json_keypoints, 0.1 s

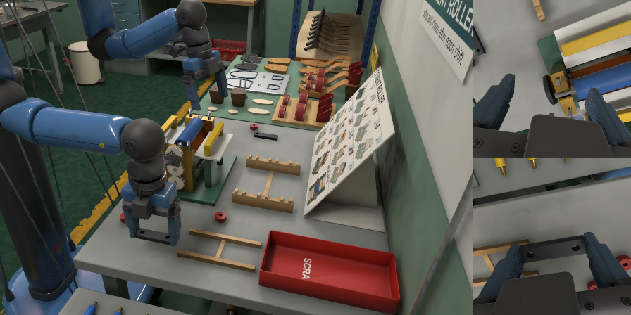R 458 -258 904, 1 0 -100, -100 1 -1, 79. L 455 142 1036, 21 -2 -98, -51 -86 -10, 92. Base. Camera 745 -787 1467, -18 82 -54, 97 24 3
{"right": {"points": [457.6, -258.2, 1024.4, 507.9, -258.7, 904.7, 408.7, -258.1, 904.1]}, "left": {"points": [429.6, 144.2, 1153.1, 426.5, 94.6, 1030.4, 483.3, 190.1, 1041.1]}, "base": [0.0, 0.0, 0.000]}

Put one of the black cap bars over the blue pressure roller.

{"right": {"points": [455.7, -215.0, 1065.1, 499.0, -214.3, 945.3, 413.4, -213.7, 945.0]}, "left": {"points": [437.8, 175.3, 1151.1, 452.2, 120.1, 1031.7, 477.5, 228.7, 1036.7]}}
